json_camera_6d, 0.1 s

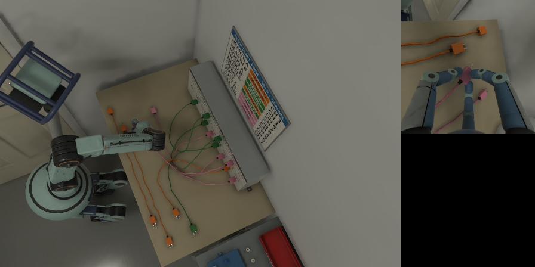R -312 -39 1512, -51 -27 82, 46 -89 0, 20, tips 0 -20 146, 10 6 143, -17 12 146. Base. Camera 1478, 8 -35 -93
{"arm": {"position": [-0.312, -0.039, 1.512], "rotation": [-0.727, -0.371, -0.578, 0.457, -0.890, -0.003], "gripper": 0.020, "thumb": [0.000, -0.020, 0.146], "index": [0.010, 0.006, 0.143], "middle": [-0.017, 0.012, 0.146]}, "base": [0.000, 0.000, 0.000]}

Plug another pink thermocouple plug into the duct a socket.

{"arm": {"position": [-0.311, -0.040, 1.504], "rotation": [-0.727, -0.371, -0.578, 0.457, -0.890, -0.004], "gripper": 0.004, "thumb": [0.000, -0.016, 0.144], "index": [0.011, 0.006, 0.144], "middle": [-0.013, 0.006, 0.144]}, "base": [0.000, 0.000, 0.000]}
